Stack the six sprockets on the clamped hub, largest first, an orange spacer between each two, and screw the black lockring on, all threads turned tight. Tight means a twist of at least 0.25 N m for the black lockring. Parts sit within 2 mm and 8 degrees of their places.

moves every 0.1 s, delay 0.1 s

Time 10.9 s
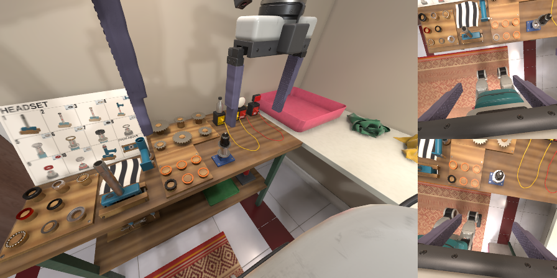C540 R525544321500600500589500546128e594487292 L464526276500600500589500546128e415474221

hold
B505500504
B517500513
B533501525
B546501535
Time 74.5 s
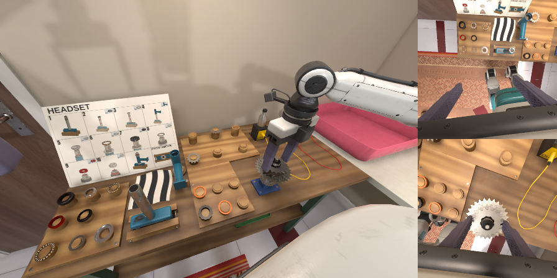C540 R553593325501600500589499545076e619537293 L438526262500600500589500546128e396482204

hold
R500500500
hold
R500500500500500500512
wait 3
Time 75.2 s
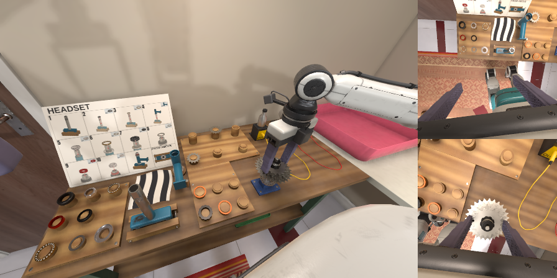C540 R553593325501600500589499545076e620537293 L438527262500600500589500546128e396482204

hold
hold
R500499500
R500494500
R500487500
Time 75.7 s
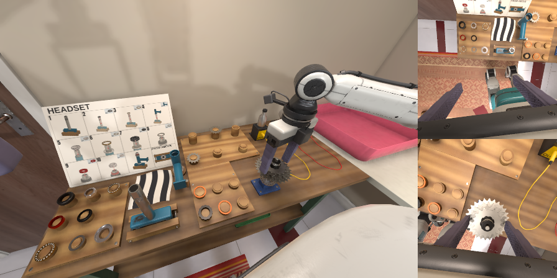C540 R553592325501600500589499545088e619537293 L438526262500600500589500546128e396482204

R498475499
R494466497500501500463
R481473489500503500500e489479512
R467487481500504500500
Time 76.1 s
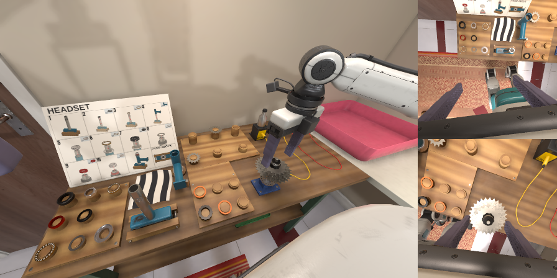C540 R549580323500600501590499543088e617532297 L438526262500600500589500546128e396482204

R459499477500505500500
R456506475499505501500
R456509474499505501500
R456510474499505501500e464472522
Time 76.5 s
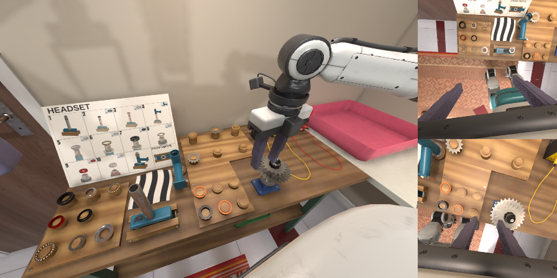C540 R533581314501600501593499537051e605520307 L438526262500600500589500546128e396482204

R457515475499505501500
R460521478500505501500
R469533483500504501500
R480543488
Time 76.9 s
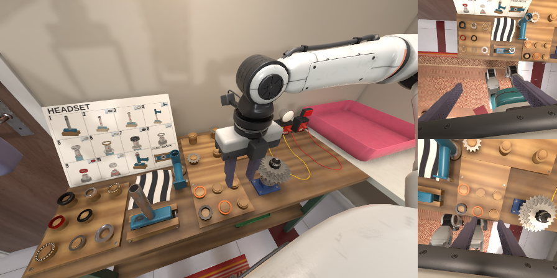C540 R516589304502600501595498530051e586512316 L438527262500600500589500546128e396482204

R490545494499501502500e484514513
R496541498e491515509
R499530499e495512506
R500519499
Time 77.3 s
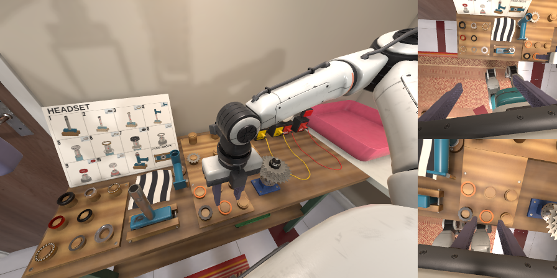C540 R512608301501600500596499529051e580517321 L438526262500600500589500546128e396482204

R500509500
hold
hold
R500503500
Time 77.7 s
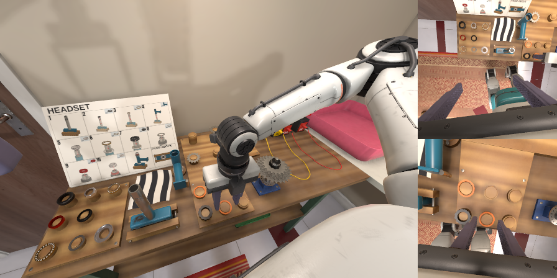C540 R512610301500600500596500529051e580518321 L438526262500600500589500546128e396482204

R499507500
R499510500
R500511500
R500510501
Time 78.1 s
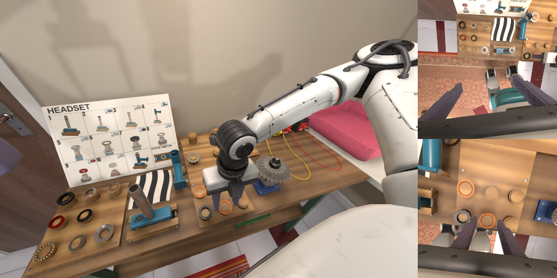C540 R512613301500600500596500529051e579520322 L438526262500600500589500546128e396482204

R500508500
hold
R500501500
hold
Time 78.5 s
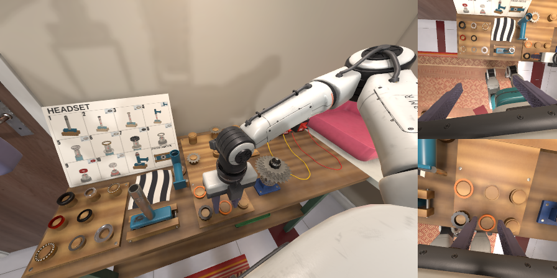C540 R512616301500600500596500529051e578521323 L438526262500600500589500546128e396482204

R500500500500500500483
hold
hold
hold
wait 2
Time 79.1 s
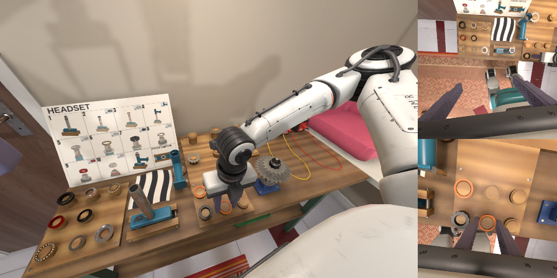C540 R512616301500600500596500529043e578521323 L438526262500600500589500546128e396482204

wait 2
R500494500
R500486500
R500475500
R500464500e508482491
R501454501e511478488
